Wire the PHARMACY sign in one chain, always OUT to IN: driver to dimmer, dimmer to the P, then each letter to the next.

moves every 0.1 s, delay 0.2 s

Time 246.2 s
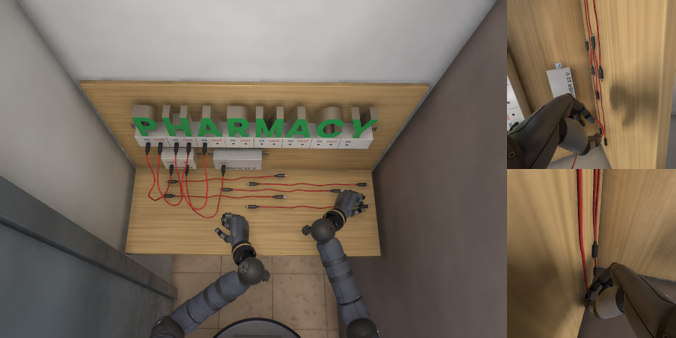C567 R589819349582557504499494600000t514536624i516557626m506544570r490540562l479540556e577806250 L476805329426557535457500410014t515473624i515434625m506456574r490460566l479460559e441807252

R501491510498499514500t503509498i497491497m500500497l500500498 L531510523502494499500
R501493512498499516500t507509498m500500497r500501497l500501498 L535512525502493499500e534487524
R501494512498500517500m500500497l500501498 L536512526502493499500e527479533
R501494512498500517500e506491514 L532511523502494499500e522476533
R501494511499500517500e509490514 L526510519502495499500e518477528
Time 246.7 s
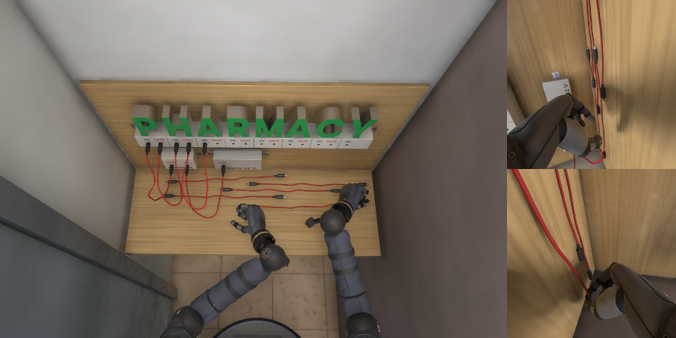C567 R589815354567574503500497600000t514535625i516557626m507544565r490541558l479541553e576803256 L491811340423557528467503406017t515475624i515431625m506456574r490460566l479460559e457801263

R502495510499500515500t500511497m500501499r499501499l500501499e510490512 L518508514502497499500e513481521
R501495509499499514500 L513505510501498499500e509486514
R501496507499499511500 Le505492507
R500497505499500508500r500502499 L502500501500500500500
R500498503 L499500500
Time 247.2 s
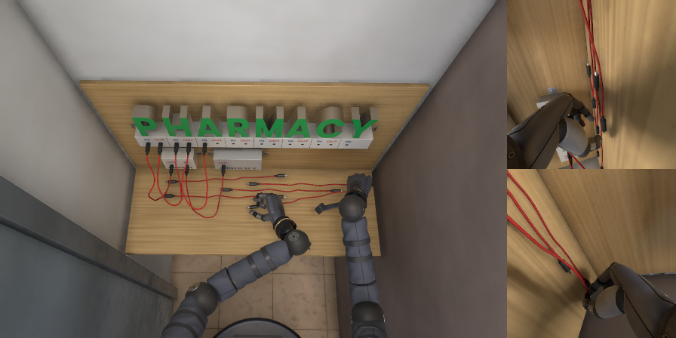C567 R588813359544590501499499600001t515535625i516557626m507545563r490542556l478542551e580798263 L502815349421557524475506403017t515475624i515431625m506456574r490460566l479460559e465792274

R500499500500500501500
hold
hold
R500500500
hold
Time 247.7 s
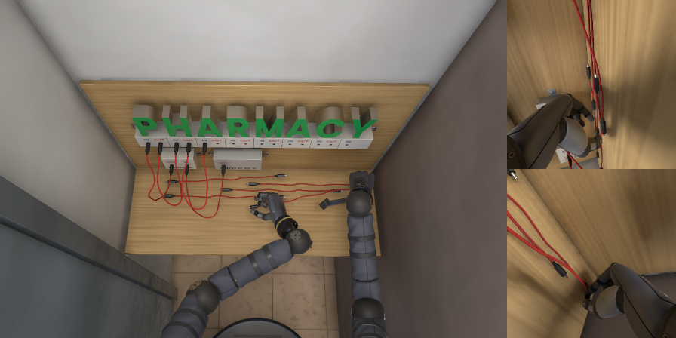C567 R588812360539592500499500600001t515535625i516557626m507545563r490543556l478542551e580798264 L502815349421557524474506403017t515475624i515431625m506456574r490460566l479460559e465792274

hold
Rt500510496 L500501500
hold
hold
hold
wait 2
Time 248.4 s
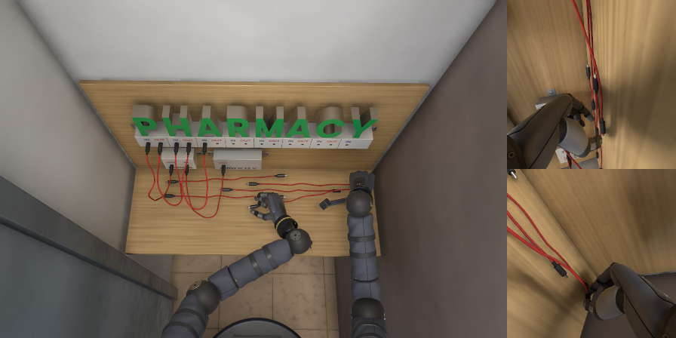C567 R588812360539592500499500600001t514535624i516557626m507545563r490543556l478542551e580798264 L502815349421557524474506403017t515475624i515431625m506456574r490460566l479460559e465792274

hold
L502506500500495500500t500494500i500503500e507495505
L503511502500490499500e515489508
L503509502500491499500t500494500i500503500e514489507
L502505501500495500500t500495500i500504500e508492505
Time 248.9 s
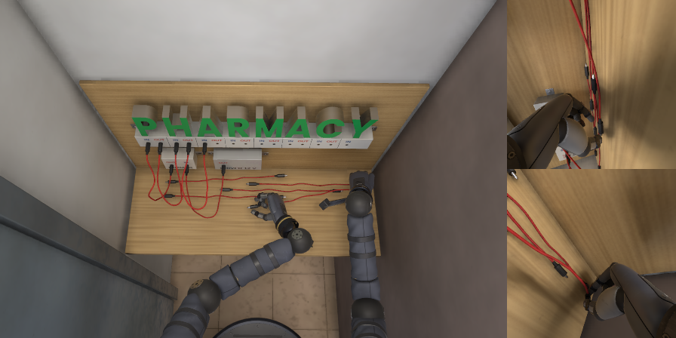C567 R588812360539592500499500600001t514535624i516557626m507545563r490543556l478542551e580798264 L502818349420557518482506402012t515471625i515433625m506456574r490460566l479460559e468790275

L500503500500496500500t500496500e505493504
L499502500500497500500t500496500i500504500e504494504
L500502500500498500500t500495500i500504500e502495504
L500502501t501495500i500504500e500496504
Lt501495500i500504500
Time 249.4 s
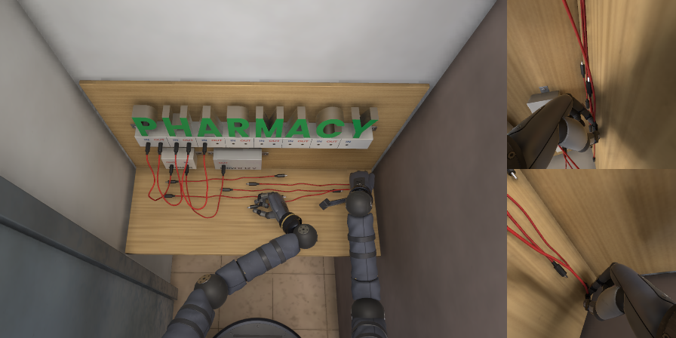C567 R588812360539592500499500600001t514535624i516557626m507545563r490543556l478542551e580798264 L503820349419557512489506401004t513466625i515438625m506456574r490460566l479460559e471786278

Lt502497499i500502500
Lt503492497i501506498m500500499r500500498l500500499
Lt503488495i502511496m500500497r500500497l500500497
Lt503487495i502512495
Li502512496m500500497r500500497
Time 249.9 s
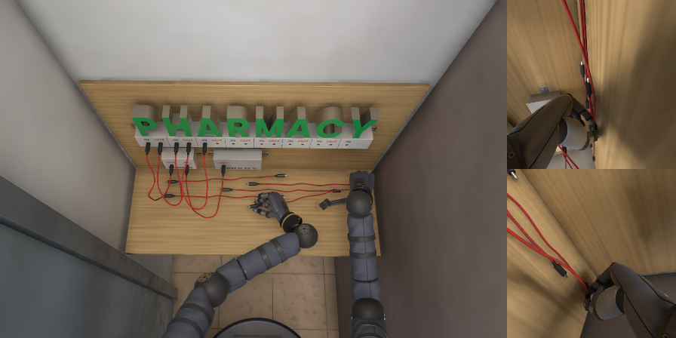C567 R588812360539592500499500600001t514535624i516557626m507545563r490543556l478542551e580798264 L503820349419557512489506401000t513463624i516440625m506456573r490460565l479460558e471785278

Lm500500497r500500497l501499498
Lm500500497l501499498
Rt500510498i502489496 Lm500500497r500500497l501499498
Lm500500497l500500498
R499499500 L500499499t503486496i503514495m500500497r500499497l500500498
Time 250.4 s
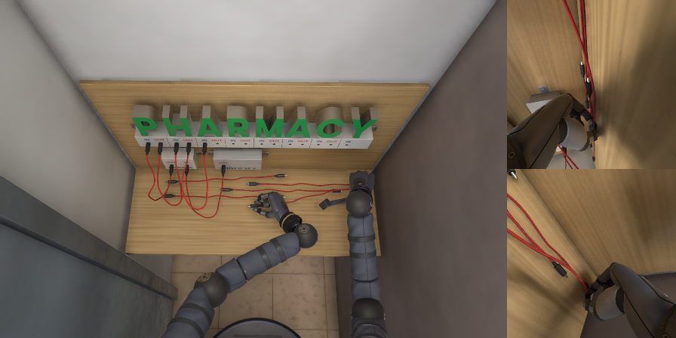C567 R588812360539592500499500600001t513535624i516557626m507545563r490543556l478542551e580798264 L503820349419557512489506401000t513462624i516440625m506456569r490460561l479459555e471785278

R494494499501497499500 L500493495t503484495i503517494m500500497l500500498e495498504
R487488498502494498500 L499485491t503486496i502515495m500500497r500499498l500499498e488495509
R479480497502491497500t503511497i501491497 L496473486499504501500t502491497i500508497m500500497r500499498e477492514
R473474496503489496500 L493466482498509503500t503492497i501506498m500499498e468488518
R468469496504487496500 L490464481497513504500t503490497r500499499e464485518
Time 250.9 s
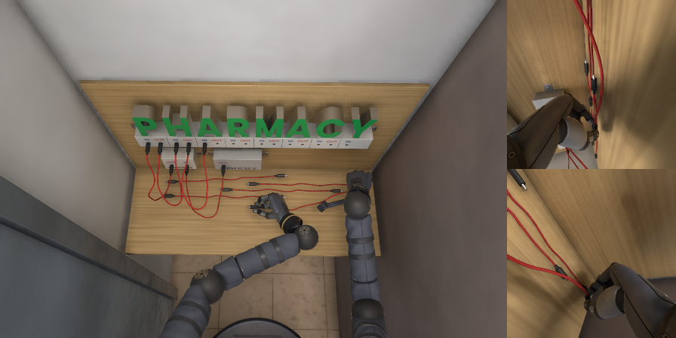C567 R583807360541591505491498600001t512535625i516556626m507545563r490543556l478542551e579798264 L502814346419557514486505401000t513463624i516441625m507455564r490459557l478459552e465784282

R466469495504486496500 L489465482495515505500t503489496i501509497r500499499e465487514
R467468495504485495500 L489464483495516505500t503487496i501511496e468488511
R468469495505485495500 L489464484495516505500t503485495i501513495r499499499
R468469494505486496500 L488465487495516505500t503484495i502515495
R468470494505486496500 L488466491495516505500t504482493i503516494
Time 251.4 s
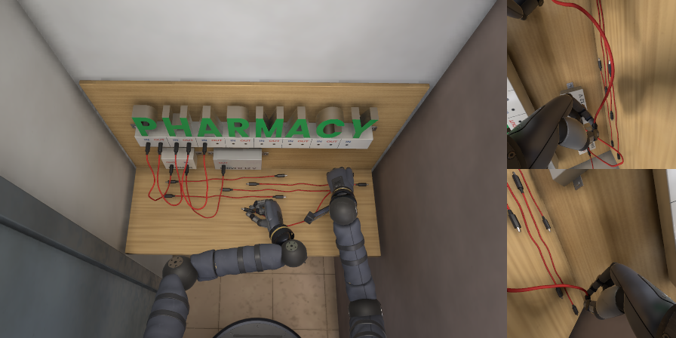C567 R566790358545586525465492593001t512535625i516556626m507545563r490543556l478542551e578797266 L497794337421552533459496409000t513463624i516441625m507455563r490458556l478458551e447777289

R469471494506486496500 L488468496495516505500r500499500
R471473493506486496500 L487469499496516505500t503485495i502513495
R471474493507486496500 L487470503496516505500t503491497i501508497m500500499l500500499
R472474493508487496500 L487471506495517505500t503493498i501506498
R472476494508487497500e509491508 L487472510495517505500
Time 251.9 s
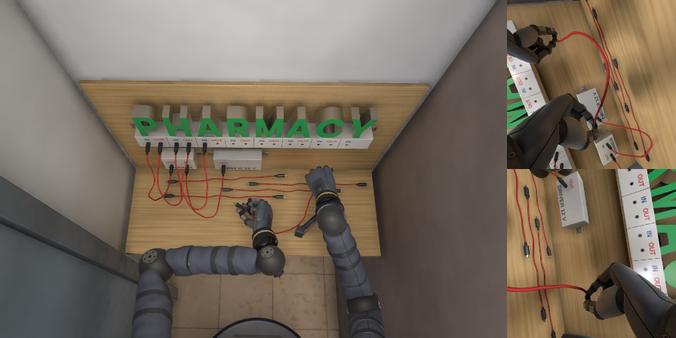C567 R549775355543578546441486580001t512535625i516556626m507545563r490543556l478542551e576794270 L491777335430548552434484426000t513462624i516441625m507455563r490457556l478458551e433769292

R472478495507487498500e513489509 L487474513496516505500t502491498i501508498
R473479495508487498500t504513496i502490497 L487476513495516505500t502489497i501510497m500500501
R474480495508487498500t504512496i502491497 L488477512495516505500t502487496i501512496
R476482496507488498500 L489480510496514504500t503486495i502513495
R500500500500501500500t502510497 L499500500500500500500t503484494i502515494
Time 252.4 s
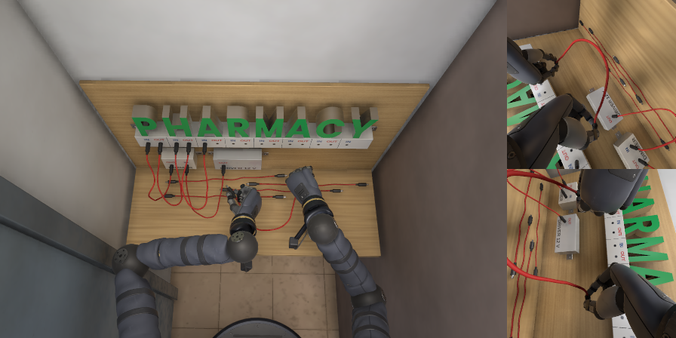C567 R534762353533567566423479560001t513535625i516557626m507545563r490543556l478542551e579790273 L485763342444548568417472451000t514463624i516440625m507455563r490457556l478458550e419759292

R509508501497505501500 L499499500
hold
hold
hold
Lt503486495i502513496
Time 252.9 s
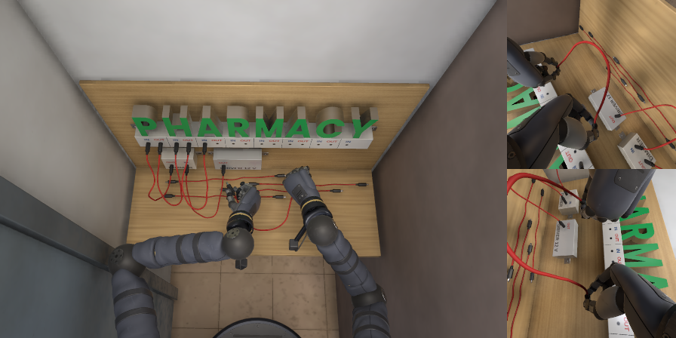C567 R534762353533568566423479560001t514535625i517557626m507545563r490543556l478542551e579790273 L485763342444548568417472451000t513462624i516441625m507455563r490457556l478458550e419759292

Lt502492497i501507498m500500499
Li501506498e507514497
Lt502493498i501507498e516531492
Le524540489
Lt502491497i501508497m500500501l500500501e528540487
L502501499t503489497i502510497e531538485
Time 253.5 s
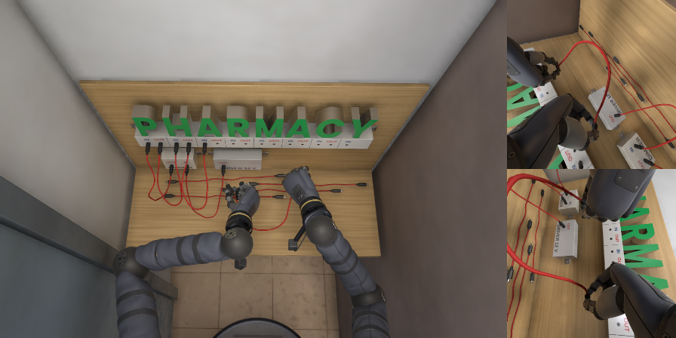C567 R533762353533568566423479560001t513535625i517557626m507545563r490543556l478542551e579790273 L484763342444548568417472451000t514463624i516440625m507455562r490457556l478458550e425770289

R500499500 Lt503487495i502512496e533535483
L500500499500500500500t503485495i502513496l501500500e536532481
Lt502483494i502515494e539528480
Lt502487496i502512496e541525479
Lt502492497i501508497e537519480
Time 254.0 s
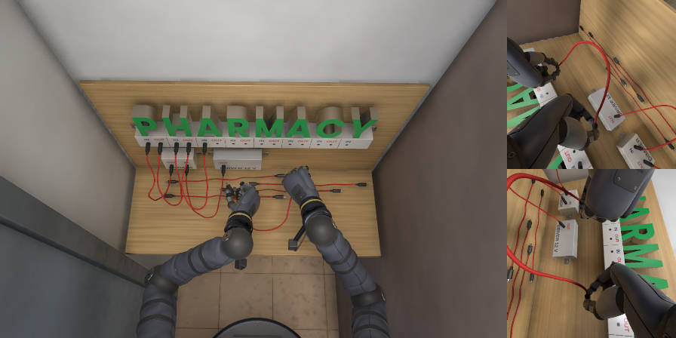C567 R534762353533568566423479560001t513535625i517557626m507545563r490543556l478542551e579790273 L485763342444548567417472451000t514462624i516441625m507455563r490457556l478458551e444788280

Lt502493498i501506498
L500500500
hold
Rt503511497
hold
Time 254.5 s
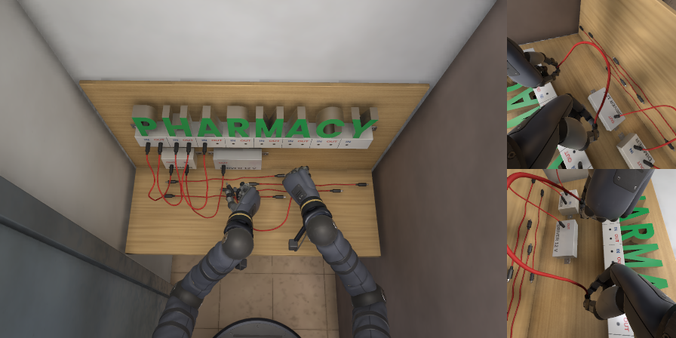C567 R534762353533568566423479560001t513535625i517557626m507545563r490543556l478542551e579790273 L485763342444548568417472451001t514463624i516441625m507455563r490457556l478458551e453793275

R496498500501499500500 L500498500500502500500
R488496500502497499500 L498496502499505499500
R483491499503494498500 L494492504499509498500e486495507
R482486499505490497500 L491488506499513497500e474491511
R482484498507489498500 L490482506499516498500t502491497i501508498e469484515
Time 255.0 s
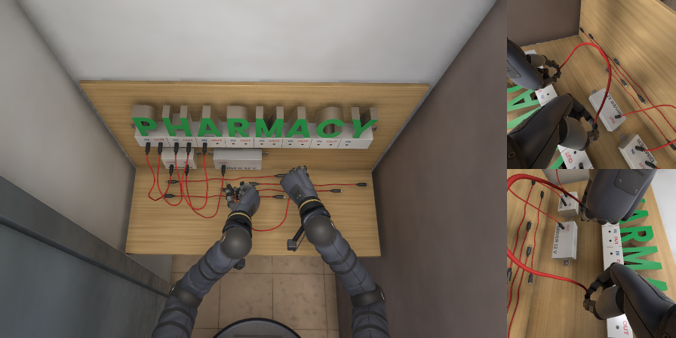C567 R530761353531566568421478557001t514535625i517557626m507545563r490543556l478542551e578789275 L484762342448549570415472456001t514463624i516441625m507455563r490457556l478458551e450792276

R483484497507490499500 L490475505498517499500e467476520
R484486497506491500500 L491473505497516500500e468471520
R485490497505493500500 L491478505497514502500t502490497i502510497e471472516
R489494498503496500500 L493485505497511502500t502488496i502512496e479479511
R495498499501498500500 L495491504498507502500t502490497i502510497
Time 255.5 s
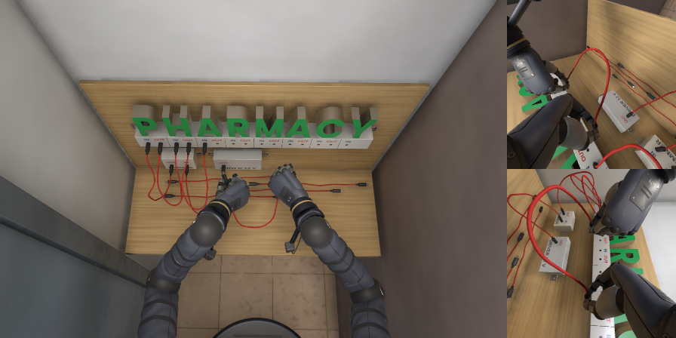C567 R521753352520557580412475540001t514535625i517557626m507545563r490543556l478542551e578787276 L480751346470552580405473482000t514463624i516440625m507455563r490457556l478458551e433780285

L497494502499504501500t502493498i501507498
hold
hold
hold
hold
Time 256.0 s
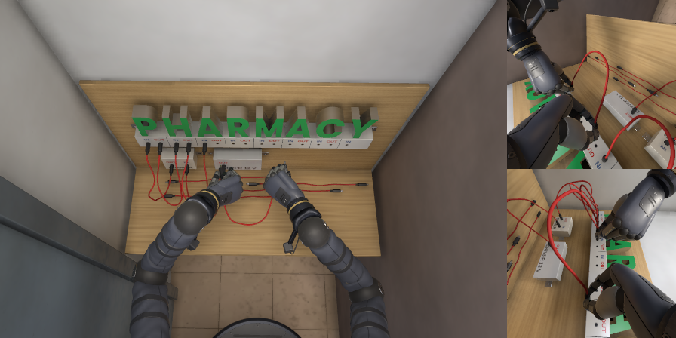C567 R519752352518555581411474537001t514535625i517557626m507545563r490543556l478542551e577787277 L478747347477553581405470492000t514463624i516441625m507455563r490457556l478458551e431776287

Le507503500
Le520510498
Le530512497
L501500500e533511496
Le534510496
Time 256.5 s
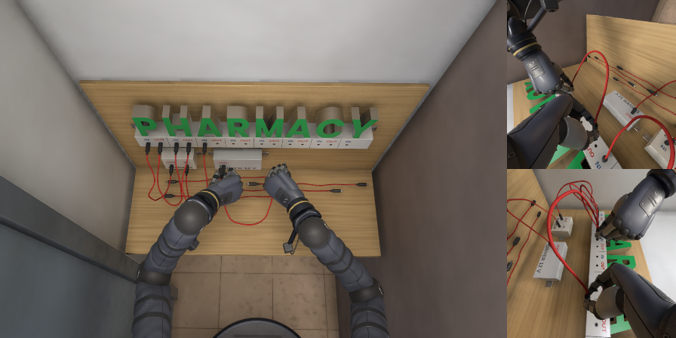C567 R519752352518555581411475537001t514535625i517557626m507545563r490543556l478542551e577787277 L478747347477554581405470492000t514463624i516441625m507455563r490457556l478458551e438779287

Le526507497
hold
hold
hold
L497499501499503502500
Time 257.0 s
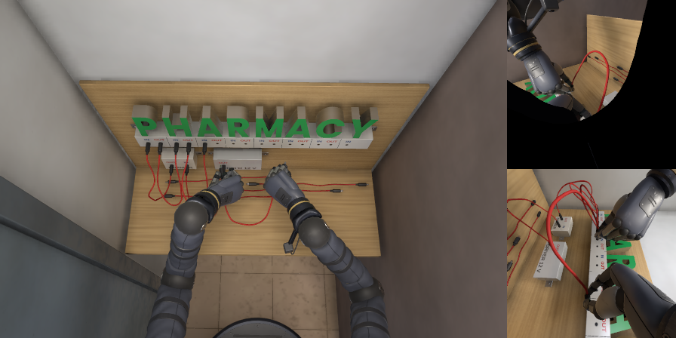C567 R519752352518556581411474537001t514535625i517557626m507545563r490543556l478542551e577788277 L479747347477553581405470492000t514463624i516441625m507455563r490457556l478458551e448782285

L495498503499505503500e487493504
L493497507499507503500e479490506
L491497510498509504500e474486508
L491499519498509504500e471483508
L493501526498508503500e472481507
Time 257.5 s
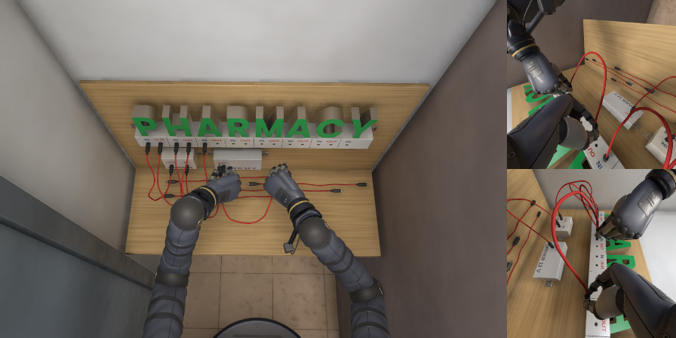C567 R519752352518555581411474537001t514535625i517557626m507545563r490543556l478542551e577788277 L476746349481554582406466501000t514463624i516441625m507455563r490457556l478458551e440778288

L497502524t501492497i500508497e483486505
L499502518t502490497i501510497
L501501509t501491497i501508497
Lt501492498i501507498
hold
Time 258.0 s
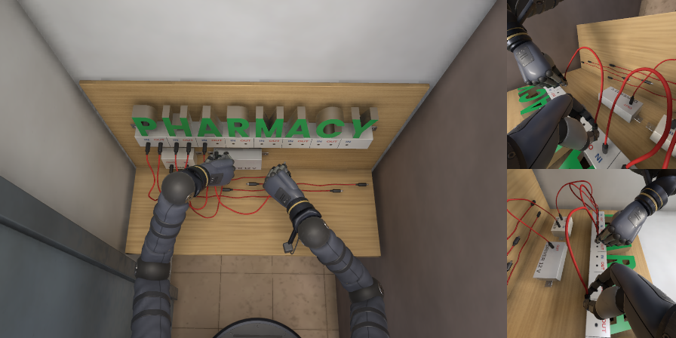C567 R519752352518555581411474537001t514535625i517557626m507545563r490543556l478542551e577787277 L474747361486555582408462510000t514463624i516441625m507455563r490457556l478458551e433772290

Lt502492498
L500500500t502491497i501508497
L501499502500499500500t502490497i502510497
L501498505499497500500e496493503
L501498505499496500500e493491504
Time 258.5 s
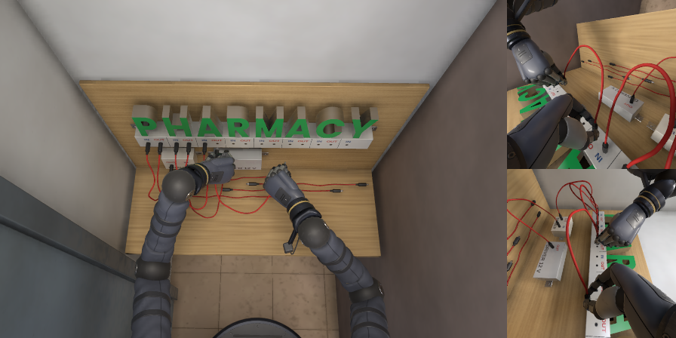C567 R519752352518555581411474537001t514535625i517557626m507545563r490543556l478542551e577787277 L474747361486555582408462509000t514463624i516441625m507455563r490457556l478458551e433772291

L501499504499497501500e494492503
L501500504
L500499505
L500500505
L499500504
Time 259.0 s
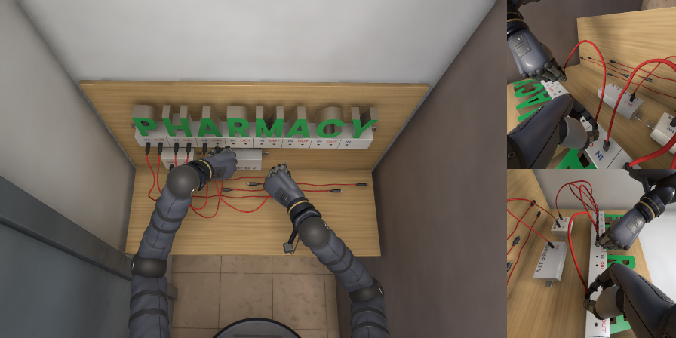C567 R519752352518555581411474537001t514535625i517557626m507545563r490543556l478542551e577787277 L475747363482556581408462506000t514463624i516441625m507455563r490457556l478458551e431768292

L499501504t502487496i501512496
L499501503t502485495i502515495
Lt502483494i502517493
Lt502481493i503519492
Lt503478491i504521490
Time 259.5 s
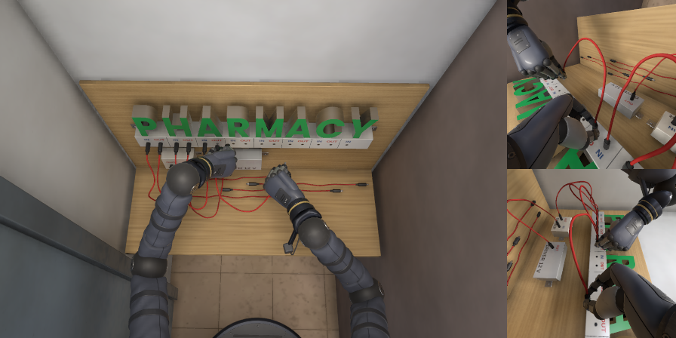C567 R519752352518555581411474537001t514535625i517557626m507545563r490543556l478542551e577787277 L475746364482556581408462506000t514462624i516441625m507455563r490457556l478458551e431768292

Lt503477490i504522490
hold
L500501503
L501501504
L501502505
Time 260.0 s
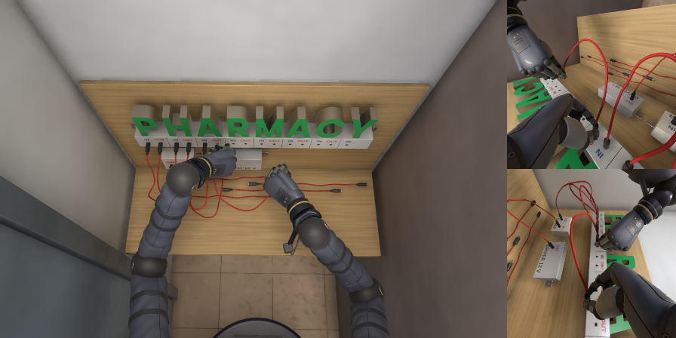C567 R518752352518555581411474537001t514535625i517557626m507545563r490543556l478542551e577787277 L474746364482556581408462506000t514462624i519442625m507455563r490457556l478458551e431768292

L500502506
L500502507
R500501502 L500503507
L500503506
Lt504478491
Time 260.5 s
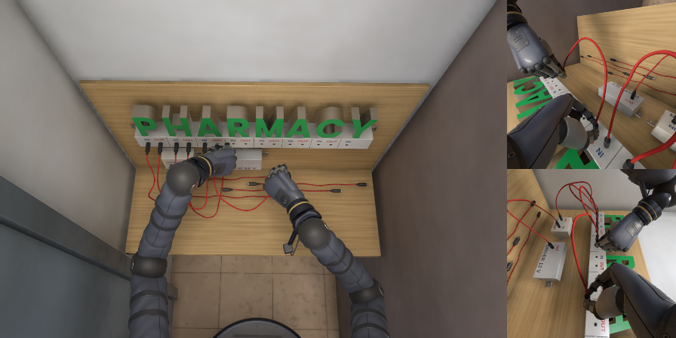C567 R518752351518555581411474537001t514535625i517557626m507545563r490543556l478542551e577787277 L474746365482556581408462506000t514462624i519442625m507455563r490457556l478458551e431767292

hold
hold
L500502503t502488496i500512495
L499501501t499500500i500501500
L499501501t500501500i500499500
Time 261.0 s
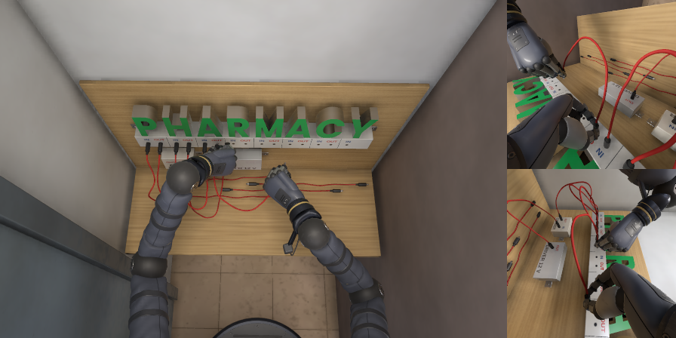C567 R518752351518555581411474537001t514535625i517557626m507545563r490543556l478542551e577787277 L474746365482556581408462506000t515462624i519442625m507455563r490457556l478458551e431767292

L499500499t500503500i500497500
L500501496501499500500
L501502492502498500500
L501503491503497500500i500501500
L501502492503497500500i500502500
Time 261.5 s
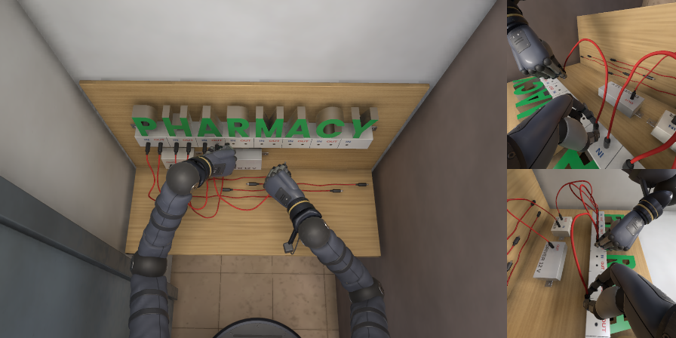C567 R519752352518556581411474537001t514535625i517557626m507545563r490543556l478542551e577787277 L474746364481555581408462505004t514466624i519439625m507455563r490457556l478458551e431769292

L501501496
Lt500503500i498500500m500501505r500502503l500501504
L500500500i497498500m500502507r500501503l500501503
Lm500502507r500502506l501502506
Lt500496500i498502500m499501507r500502508l501502506
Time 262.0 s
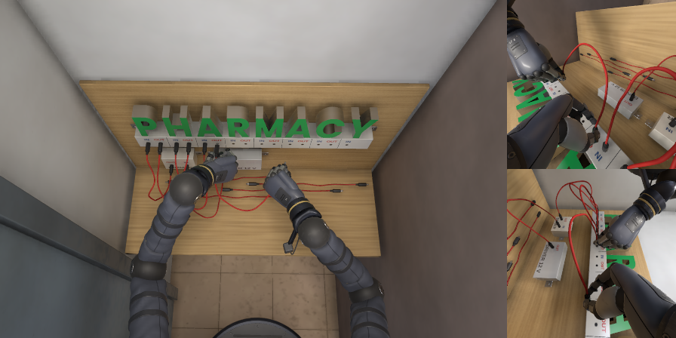C567 R519752352518555581411474537001t514535625i517557626m507545563r490543556l478542551e577787277 L475747362479553582408462501004t514467624i518440625m507455565r490458558l478459553e430771290

L500500500t501495500
L500501501
Lt500496500i500504500
Lt500499500
Lt500502500i500504500
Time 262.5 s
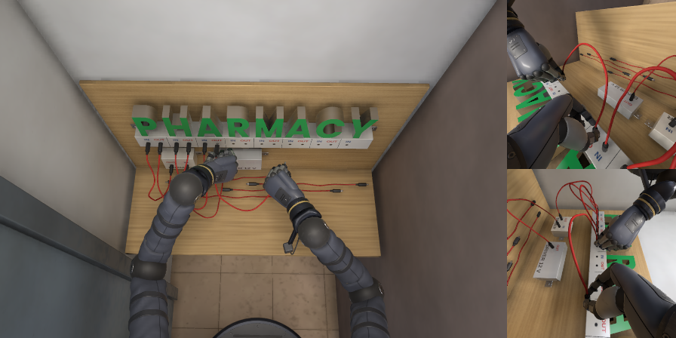C567 R519752352518555581411474537001t514535625i517557626m507545563r490543556l478542551e577787277 L475747362479553582408462501000t515464624i516441625m506457574r490460566l479461559e430771290

Lt500498499i500501499
L500499501t501493498i501505498m500500499r500499498l500499499
L500498502i501505498m501500497r500500497l501500497
L501498503500500499500
L500499505m500500497r500500497l501500497
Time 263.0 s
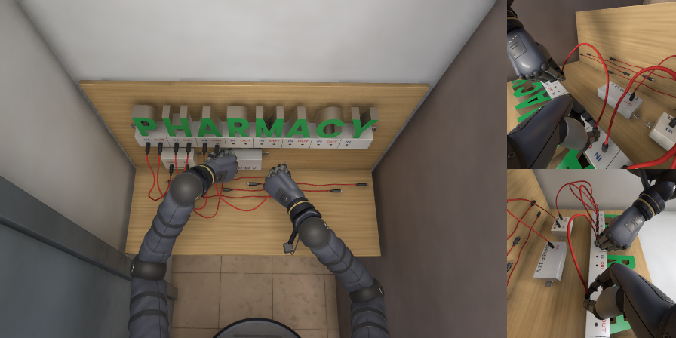C567 R519752352518555581411474537001t514535625i517557626m507545563r490543556l478542551e577787277 L475747362479553582408462501000t516463624i516444625m506457574r490460565l479461559e430770291

L500500506t499495498i501505498m500500497r500500497l500500497
L499501507m500500497
Lm500500497r500499498l500499499
Lt498495499
hold
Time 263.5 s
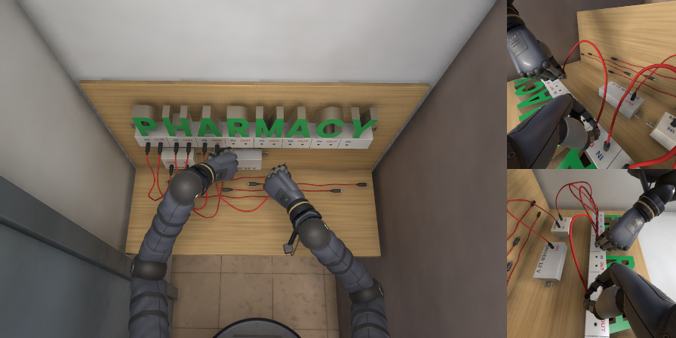C567 R519752351518555581411474537001t514535625i517557626m507545563r490543556l478542551e577787277 L475747362479553582407462501000t517462624i517444624m507457569r490460561l479461555e431770291

Lm500500501
hold
L500502507r500500501
L500503508
L500503509
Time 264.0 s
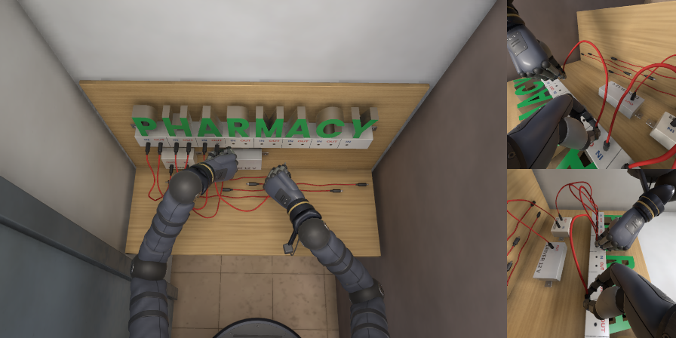C567 R518752351518555581411474537001t514535625i517557626m507545563r490543556l478542551e577787277 L475747362479553582407463501000t517463624i517444624m506457568r490459560l479460555e431770291

L500503510
L500503511
L499503511
hold
Lt497494498i500505499
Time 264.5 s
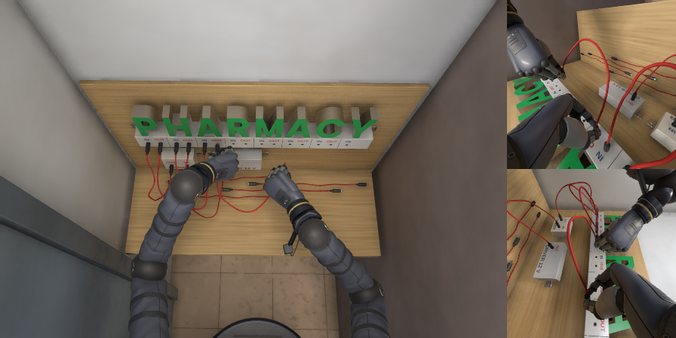C567 R519751351518555581411474537001t514535625i517557626m507545563r490543556l478542551e577787277 L475747363479553582407463501000t518463624i517444624m506457568r490459561l479460555e431770291

hold
hold
L497502511
L497501512l500500501
L497502513
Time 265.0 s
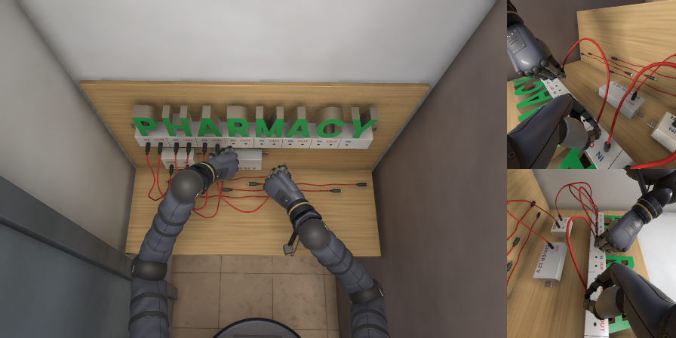C567 R519751351518555582411474537001t514535625i517557626m507545563r490543556l478542551e577787277 L475747363479553582407463501000t519462624i517444625m506457568r490459561l479460555e431770291

hold
L497503509
hold
hold
L498504509
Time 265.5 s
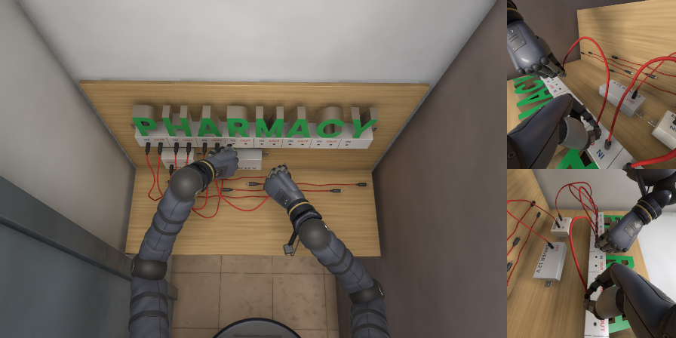C567 R519751351518555581411474537001t514535625i517557626m507545563r490543556l478542551e577787277 L475746364479553582407463501000t519462624i516442625m506457568r490459561l478460555e431769292

L498504508
L499503504t496495499
L500501501
L500500499r500500499l501500499
L500500499
L500500499m500500499
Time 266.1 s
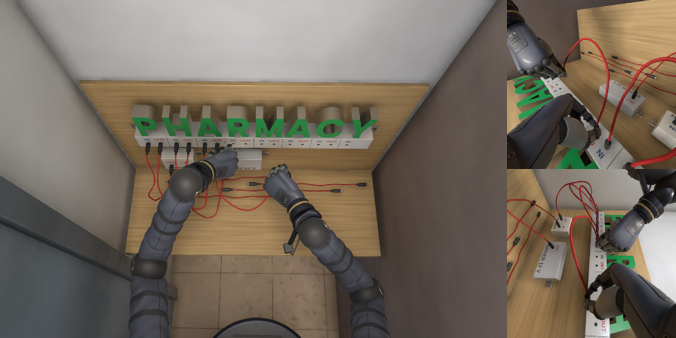C567 R519752352518555581411474537001t514535625i517557626m507545563r490543556l478542551e577787277 L475746364479553582407463501000t519462624i516442625m506457568r490459561l479460555e431769291

hold
Lt498494498i501507498r500499499
Lm500499498r500499498l500499499
L500500501t500494498e504502500
Le515506500
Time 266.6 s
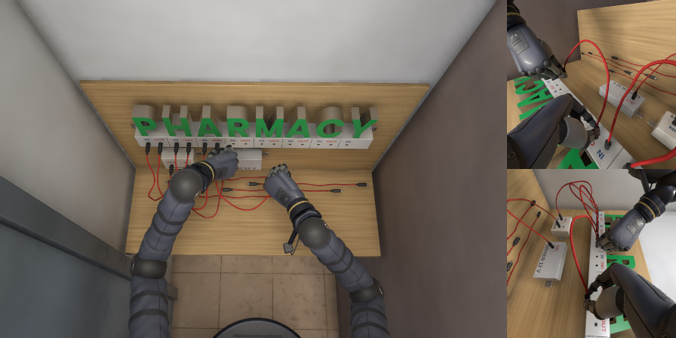C567 R519752352518555581411474537001t514535625i517557626m507545563r490543556l478542551e577787277 L475746363479553582407463501000t516461624i516445625m507456567r490459560l479460554e431769291

Le526510499
Lm500500501e531511499
Lt501495499r499500500e533510498
Le530507498
hold
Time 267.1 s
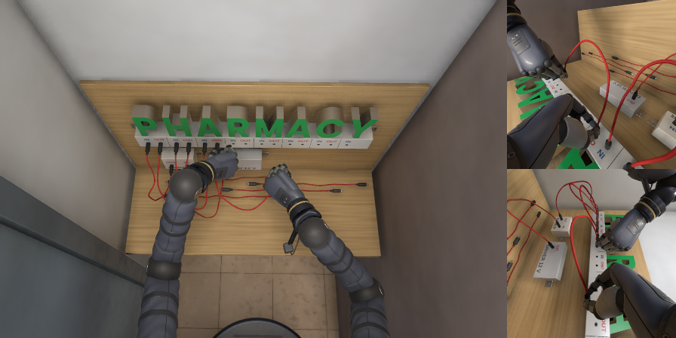C567 R519752352518555581411474537001t514535625i517557626m507545563r490543556l478542551e577788277 L475746363479553582407463501000t516460624i516446625m507456567r490458559l479459554e443774291

L500501501
hold
hold
hold
Lt501496499i500503499
L501501502t500499500i500501500e495498501
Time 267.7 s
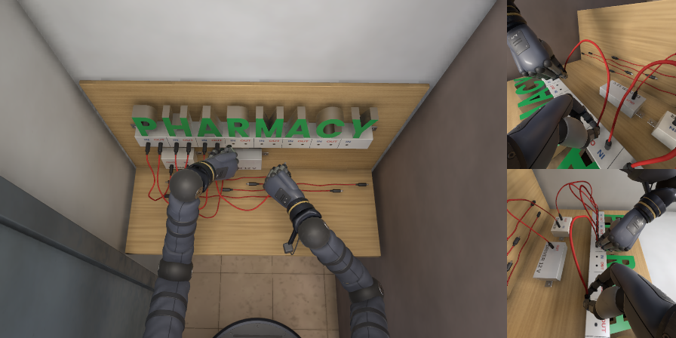C567 R519752352518555581411474537001t514535625i517557626m507545563r490543556l478542551e577787277 L475746363479553582407463500000t517460624i516446625m507456567r490458559l479459554e447775290

Lt500501500i500499500e491497501
R498500500 L501499501t500502500i500497500e491496502
R492499496501497503500 L502493496t500504500i500496500e490493503
R485497491501494506500 L505487489t499507500i499493500m500500501r500500501l500500501e487490505
R476494486502491508500e502500499 L503483475500499499500t499508500i499493500m500501503r500501503e479488505
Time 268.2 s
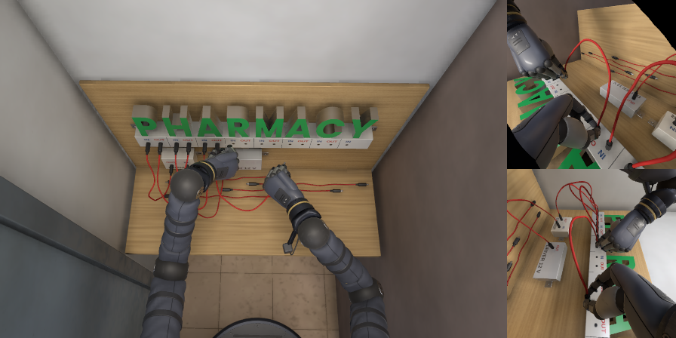C567 R517752351515555582410473535001t514535625i517557626m507545563r490543556l478542551e577788276 L476745363479553582407462500000t517463624i516444625m507456567r490458559l479459554e444773291

R468492485502489510500e502499501 L500480465500497498500t499506500i499494500m500502504r500501505l500500503e472485504
R464491489502488512500e498500501 L495471475501493494500m500501505r500501505l501502503e470476506
R462493496502487513500e499497503 L490464491501489491500t499502500i499498501l501502503e472467509
R466494505503488511500t503512496i501489496e499496504 L489465501501488490500r500500502l501501503e475466508
R473495510502490509500t503514496i501487496e500493506 L491470504501490491500m500499502l500500502e479470505
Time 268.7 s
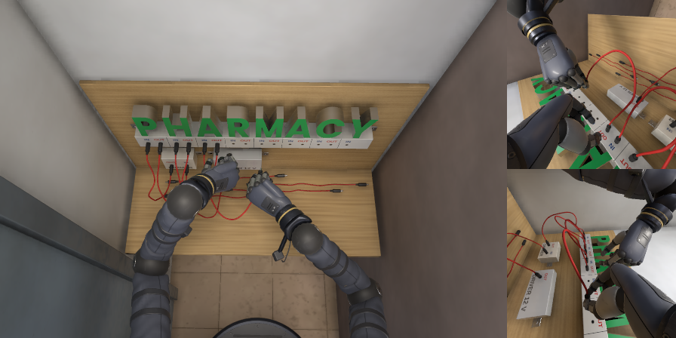C567 R499748346488553584412455516001t514535625i517557626m507545563r490543556l478542551e576788277 L475731351475554580405470491009t516470624i515436625m507457572r490460564l479461557e430762295

R481496508501493507500t503516495i502486495e503492507 L494478503501493494500r500500501e485478503
R488497505501496505500t503513496i502488496e505493505 L496485502501495496500e491486501
R494499503501498503500t502511496i502489496 L498493501
Rt502510497i501490496
L500500500
